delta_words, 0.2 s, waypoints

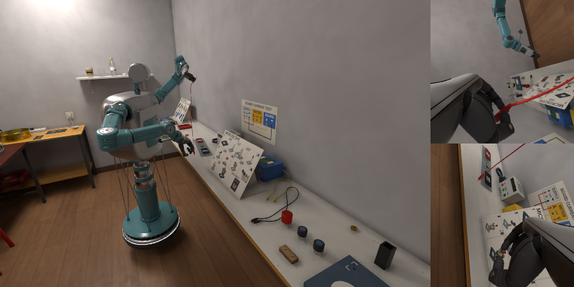R -166 495 1105, 30 94 -16, 47 0 88, 8, tips 17 30 107, 18 63 108, 6 44 74. L -143 107 1495, 75 64 -15, 19 0 98, 1, tips 18 -35 107, 18 -56 108, 6 -45 63. Base. Camera 698, -1 36 93, 100 4 0

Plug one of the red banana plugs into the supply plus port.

R close 1t500500499i500500500m500500499 L right 0 close 1t500496498i500504498m500500499 B500500500
